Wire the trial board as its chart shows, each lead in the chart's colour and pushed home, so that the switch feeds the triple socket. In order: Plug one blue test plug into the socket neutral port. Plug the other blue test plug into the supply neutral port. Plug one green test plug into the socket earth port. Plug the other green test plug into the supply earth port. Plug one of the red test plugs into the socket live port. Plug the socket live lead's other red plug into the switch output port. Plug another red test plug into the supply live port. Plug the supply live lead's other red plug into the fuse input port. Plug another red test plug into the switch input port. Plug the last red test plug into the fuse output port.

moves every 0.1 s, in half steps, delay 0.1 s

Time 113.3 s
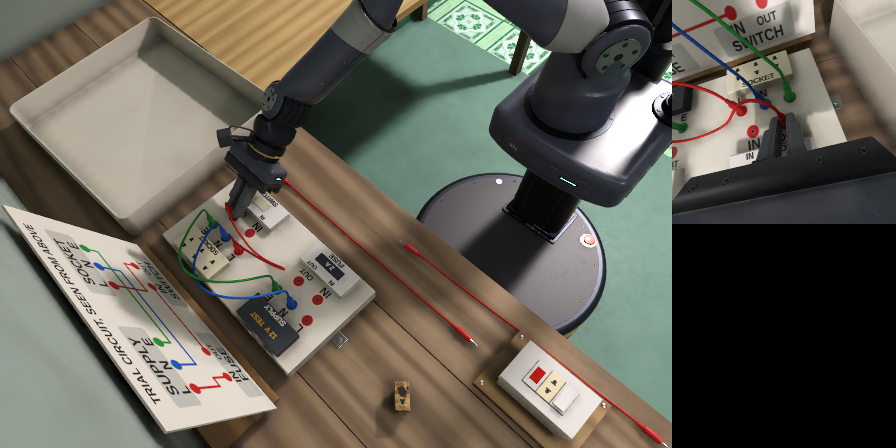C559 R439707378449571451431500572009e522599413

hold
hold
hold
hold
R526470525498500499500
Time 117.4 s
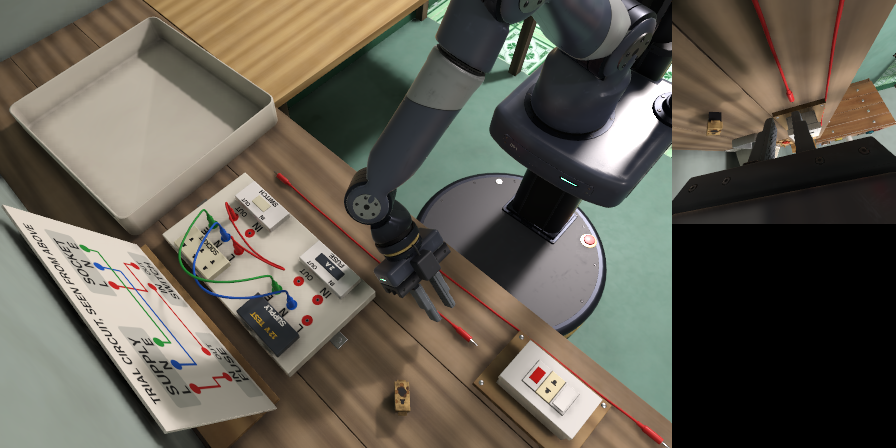C559 R532701325549571449573500569023e541588381

R519516494
R535532484
R543540480
R542542481500498500500
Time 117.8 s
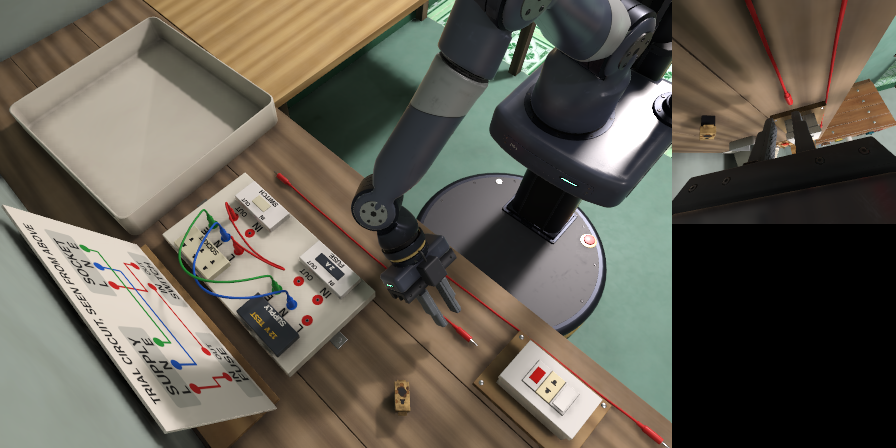C559 R536705323549571449573500569023e541590379

R528534489
R516526495
R506518499
R502516501
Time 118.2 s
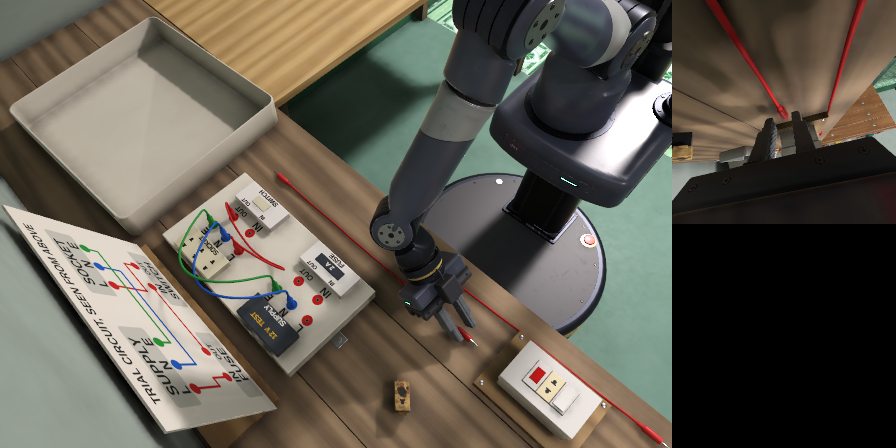C559 R542713320549571449572500569023e541594373

R502508501
R502502501
R502502501500500500477
hold
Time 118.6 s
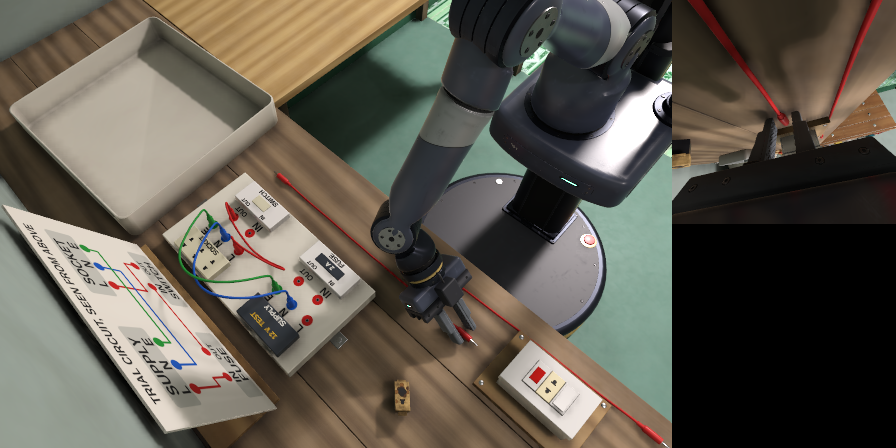C559 R542715320549571449572500569023e541596373

hold
hold
hold
hold
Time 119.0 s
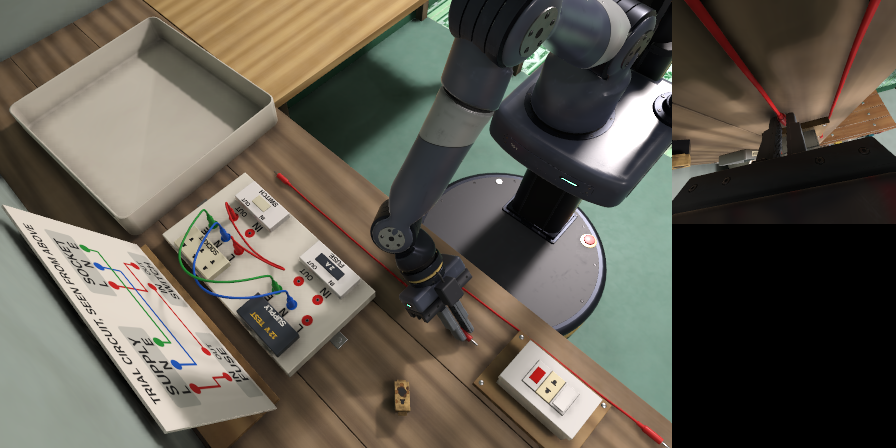C559 R542715320549571449572500569010e540596373

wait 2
R496474502499496504500
R490448507499492512500
R480444513497486520500
R474458515495478526500
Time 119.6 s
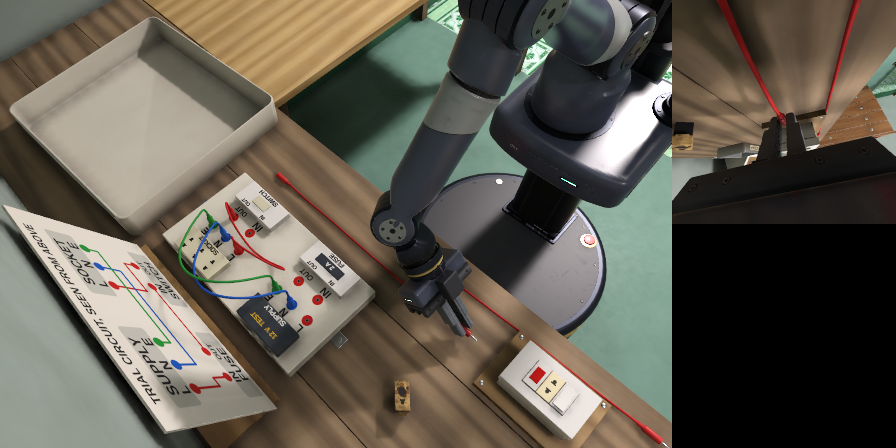C559 R541708321547573451569504572010e543591375

R468466516496476529500
R468466516496476529500
R470466517497476528500
R468466516497476528500
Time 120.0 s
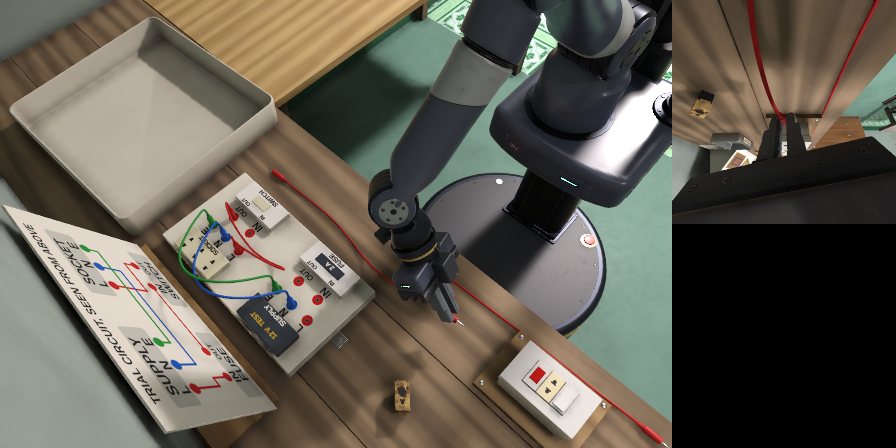C559 R534700324539581456552520583010e547583379

R465470516496476529500
R467476517494478528500
R467482517494478528500
R465486516496476529500
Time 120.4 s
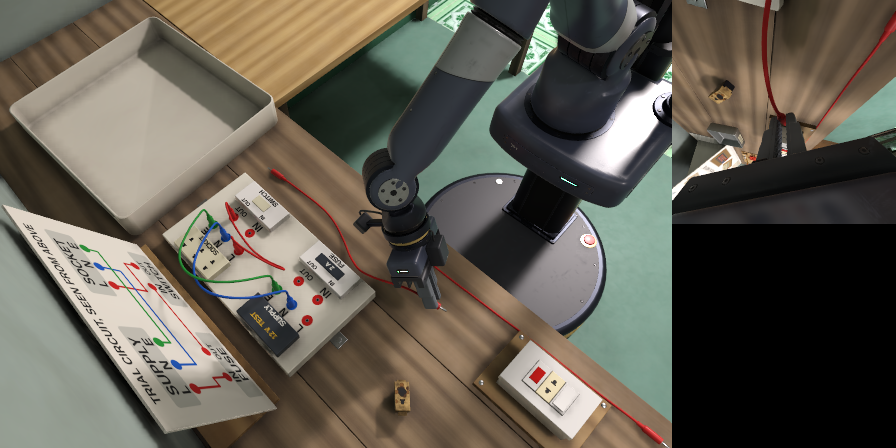C559 R526695327529586459532532589010e551578384

R462490517496476529500
R462494517496476529500
R461496518496476529500
R462496517496478529500
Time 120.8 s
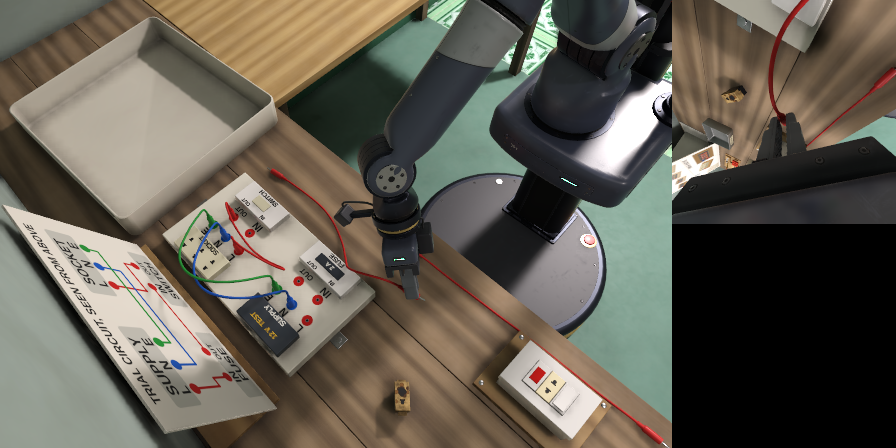C559 R518693331517590460507540592010e552575387

R462496517496478529500
R462494517496476529500
R462494517496476529500
R462494517496478529500
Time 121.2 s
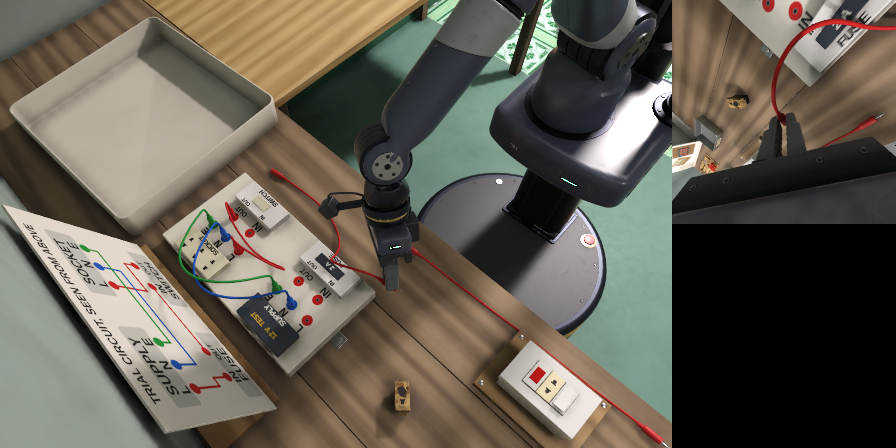C559 R510692334505591459482541589010e553574389

R462494514496478529500
R461492515496476529500
R462492517496476529500
R464494515496478529500
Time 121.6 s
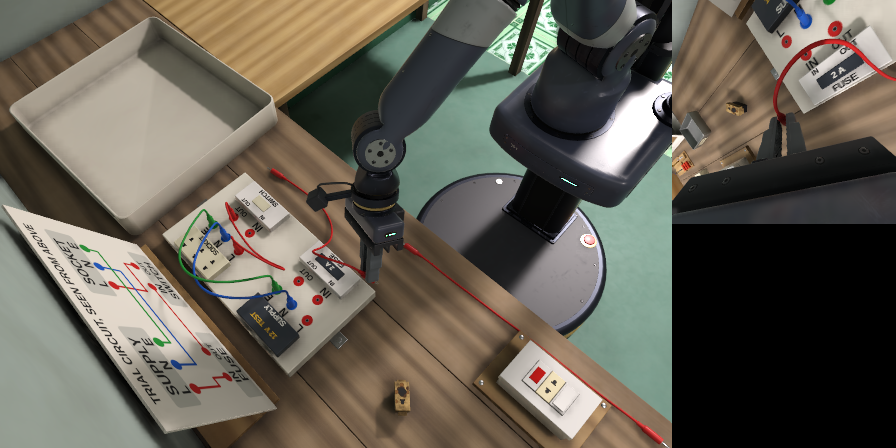C559 R501691337493589455458538582010e552573392

R464494515496478529500
R464492515496476529500
R464492515496476529500
R465494513496476529500
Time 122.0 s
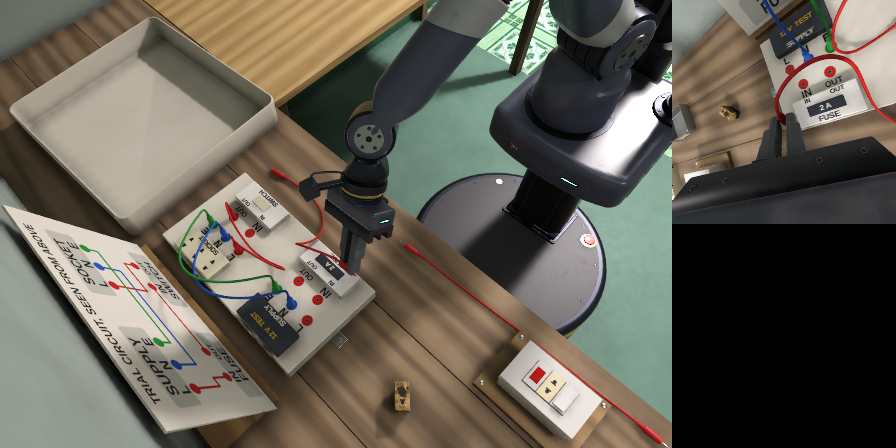C559 R493690340482585450437529572010e551573395

R463494509496476529500
R463496499496476529500
R460504477496476529500
R458514453496478529500
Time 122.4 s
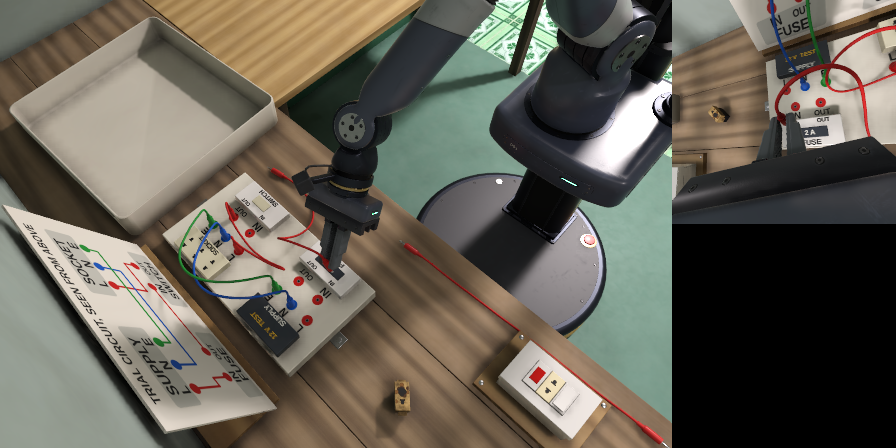C559 R485689341474578444420515559009e547575396

R459522431494478528500
R464524428495480524500
R476522449498486516500
R492516481
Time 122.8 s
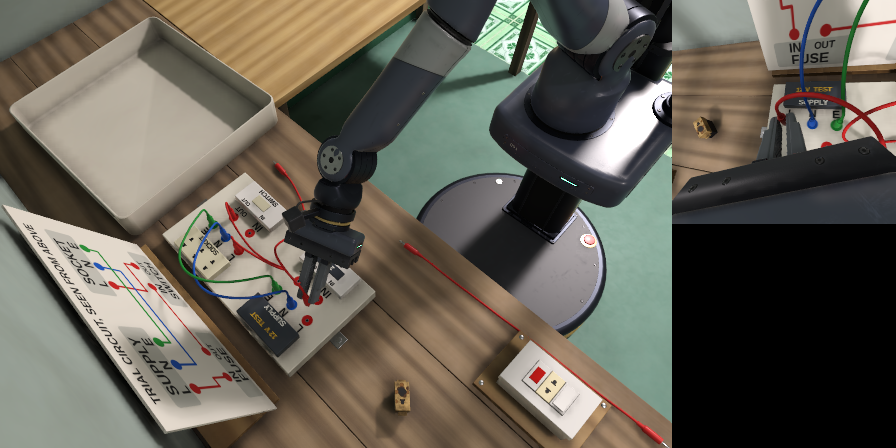C559 R476695327469572437411501545009e540583390

hold
R502500501499500502500
hold
R502500501
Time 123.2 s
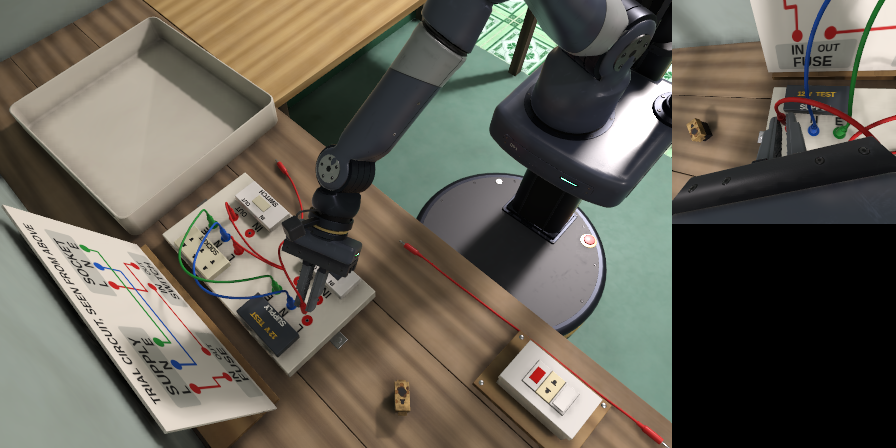C559 R476696326469571437410500544009e539586388

hold
R502502501
R500518500
R500536500
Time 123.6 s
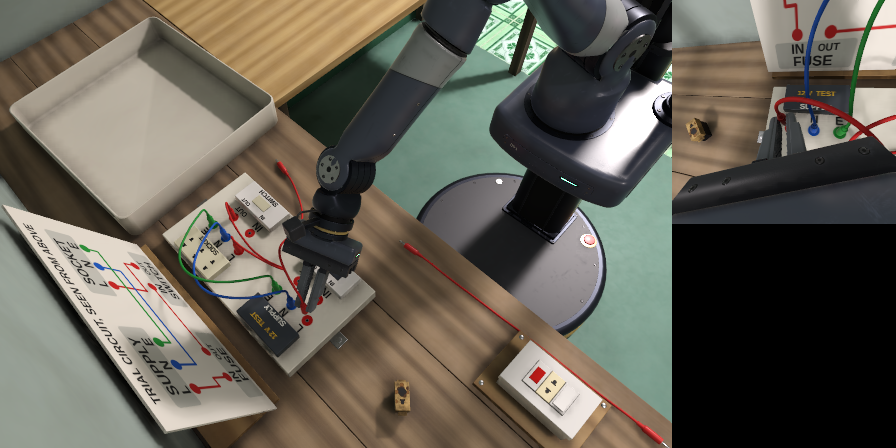C559 R476697326469571437410500544009e539586388

R500534500
R502520501
R502512501
R500512503
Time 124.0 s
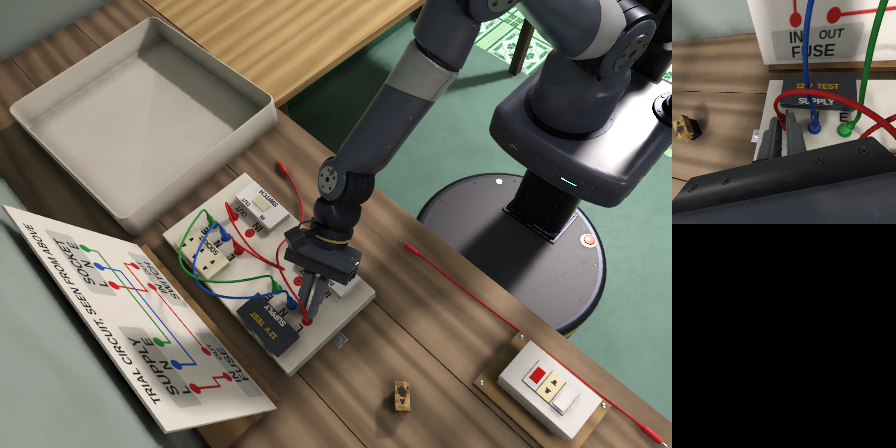C559 R476703326469571437410500544009e536591386

R500508503
hold
hold
R502510501
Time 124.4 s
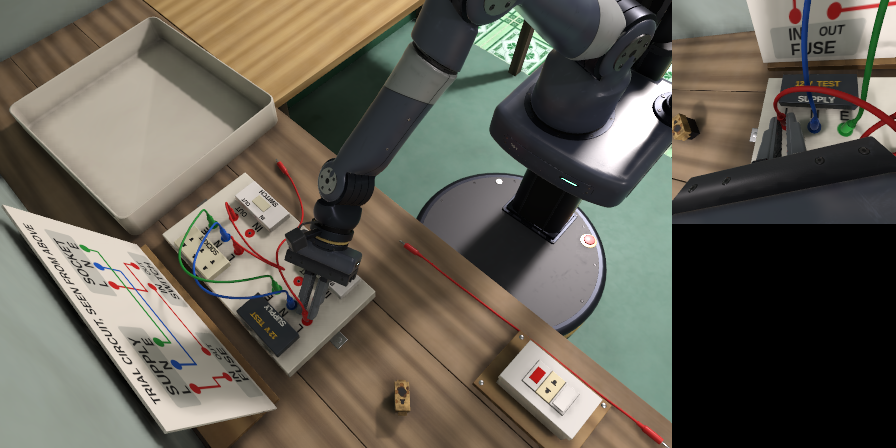C559 R476705326469570436410500544009e535592386

R502520501
R502526501
R502526501
R502524501
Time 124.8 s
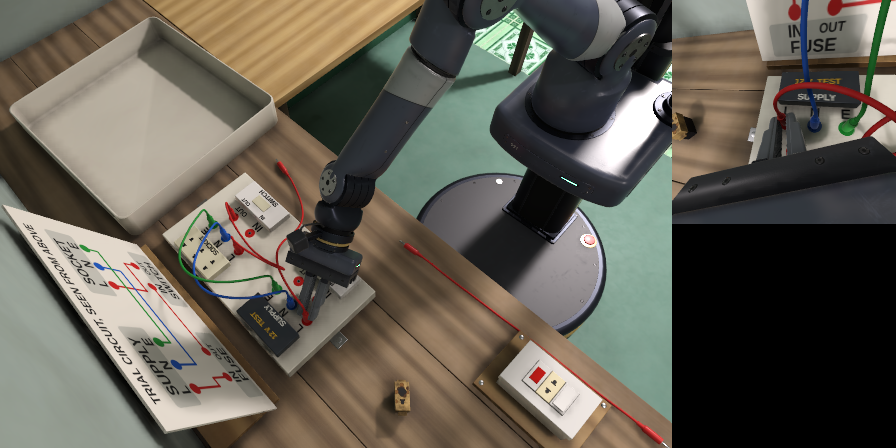C559 R476707326468570436410500544009e534593386

R502518501
hold
hold
R502506501
R502496501
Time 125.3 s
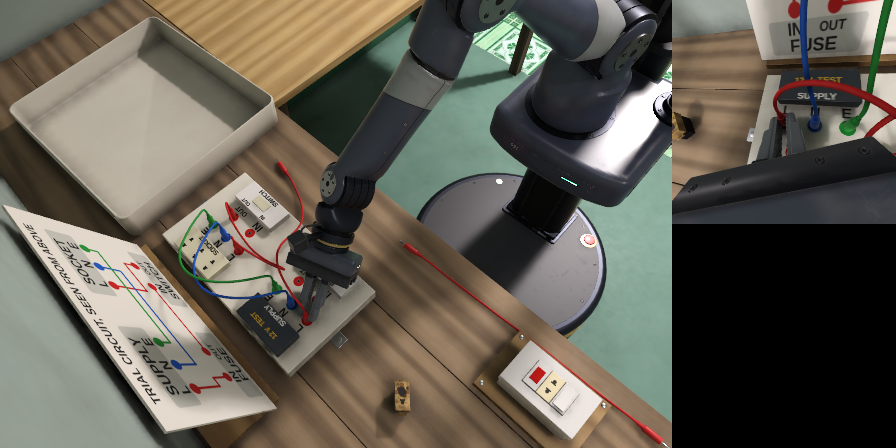C559 R476707326468569435410500544010e533594385

hold
R502494501
hold
hold
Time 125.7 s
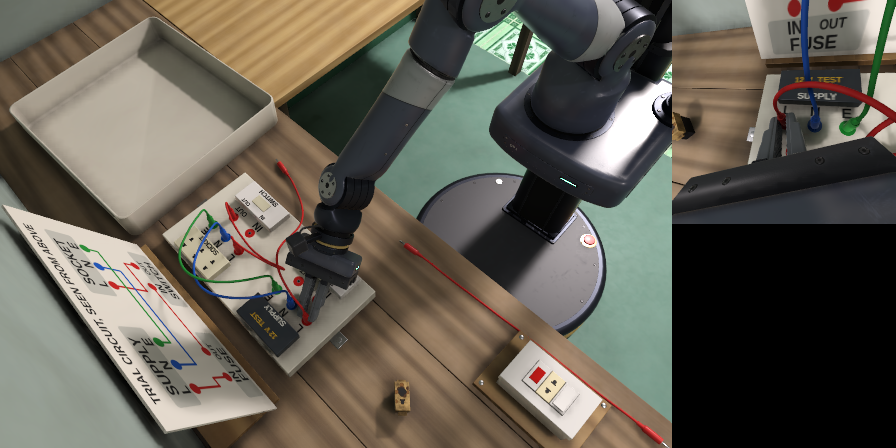C559 R476707326469571437410500544010e534593385

R502496501
R502498501500500500514
hold
hold
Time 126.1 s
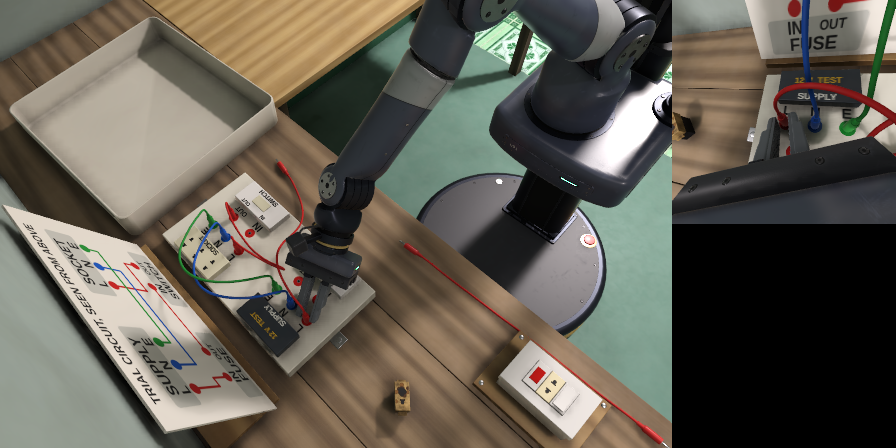C559 R476707326469571437410500544019e534593385

hold
R500500503
hold
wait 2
R516468532502498501500
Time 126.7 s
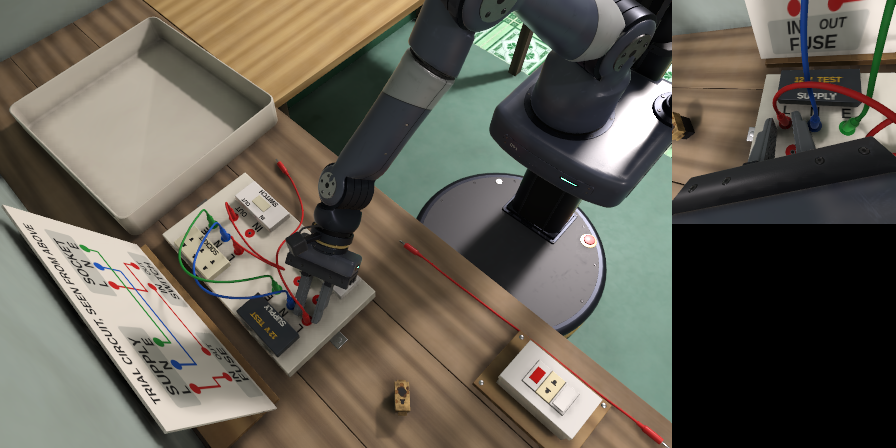C559 R476707326469571437410500544024e534593385

R531440561504496501500
R535442569517490500500
R533466563529484502500
R525476559534482501500
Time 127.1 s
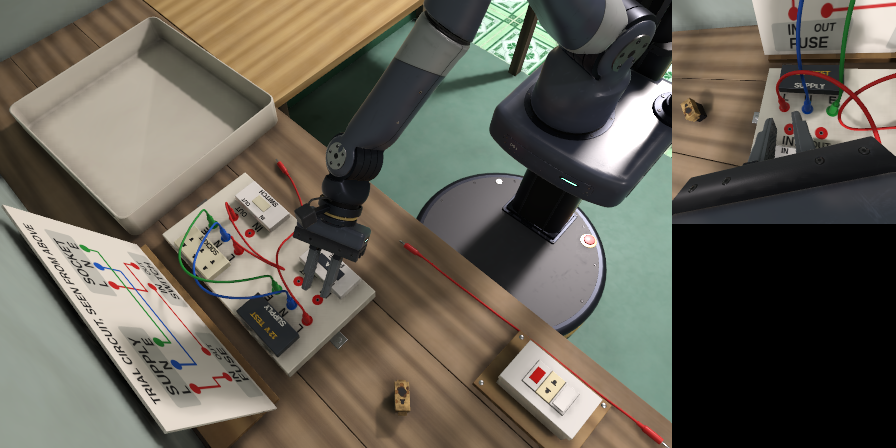C559 R481698336471574440409497541024e540583392

R522482557534484501500
R515486556534484501500
R509490552534482501500
R498496549536482502500
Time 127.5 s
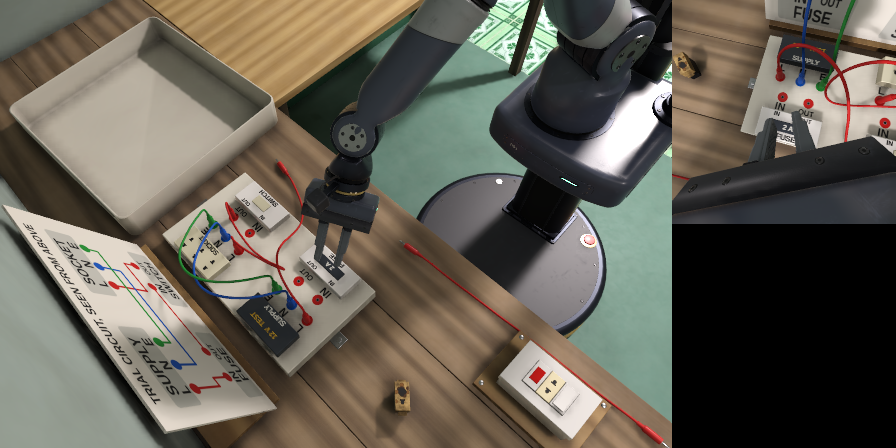C559 R485694347476587456404488527024e546576396

R492500547536482502500
R489504544536482502500
R485504544535484504500
R485504544535484504500
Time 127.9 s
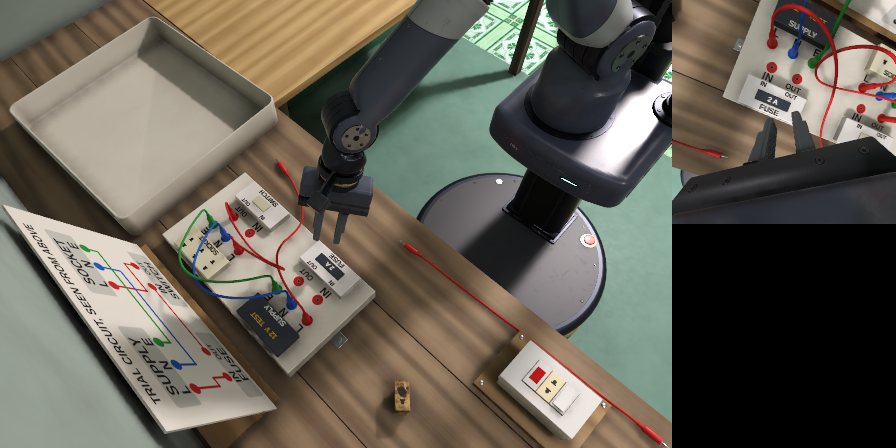C559 R484694357480595477402482509024e547575396

R485502544534482501500
R486502542534482501500
R486502542533482503500
R486502542533482503500
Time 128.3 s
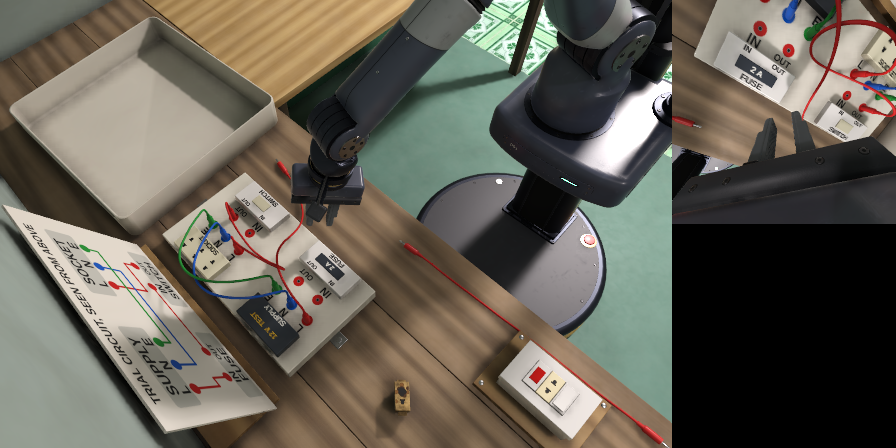C559 R481695366481598499402481491024e546577394

R486500542533484503500
R484500541533484503500
R483500542535482504500
R485500544536482502500
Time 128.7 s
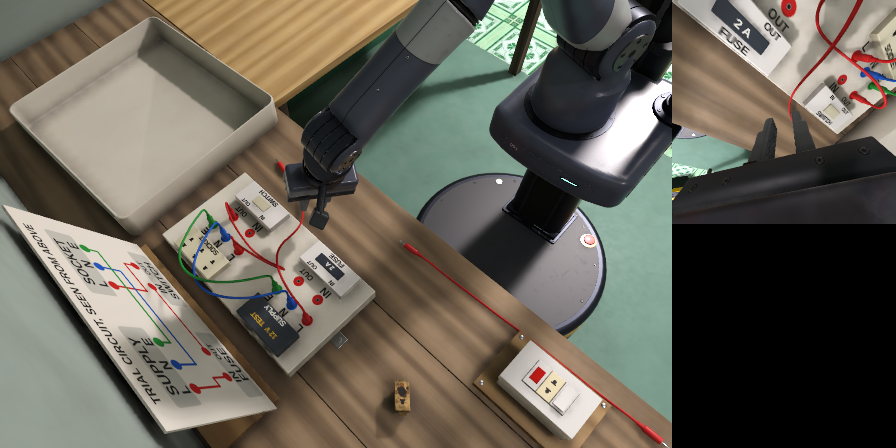C559 R477695375478595520405483474024e544579392

R484498541533484503500
R484498541533484503500
R484498541533482503500
R484498541533482503500
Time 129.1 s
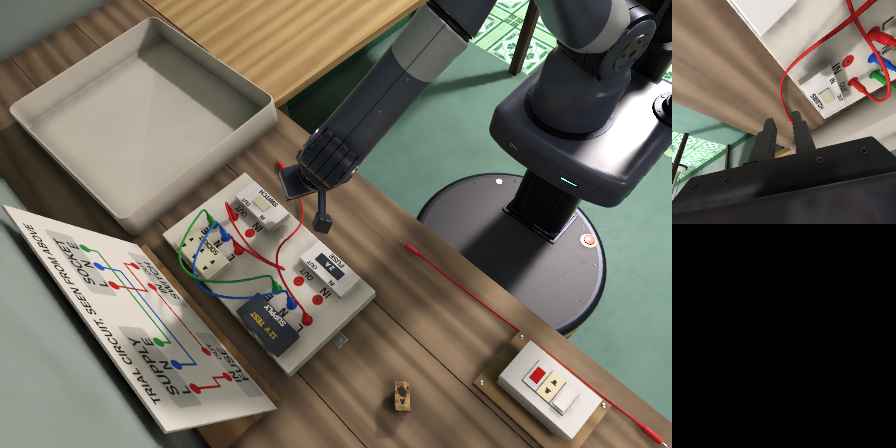C559 R474695384473587540410491458024e542582389

R484498538532484501500
R490498523520490503500
hold
hold
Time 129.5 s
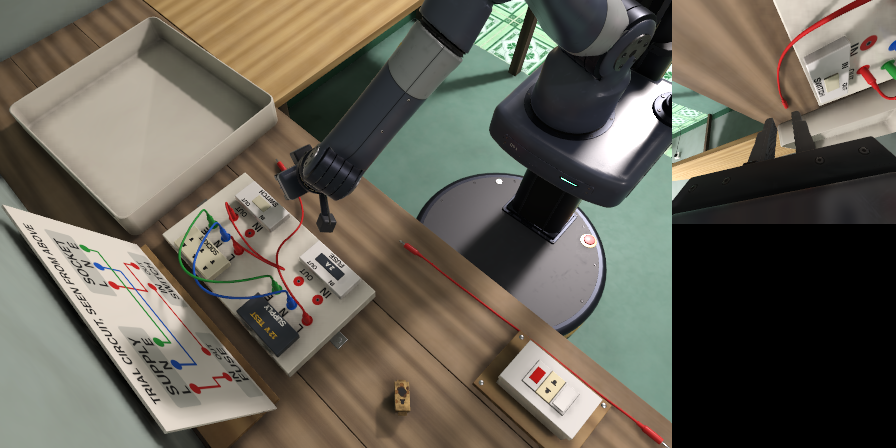C559 R470695391466577554415500447024e539586387

hold
R489518524503500500500
R477536548506500502500
R471544556505500504500
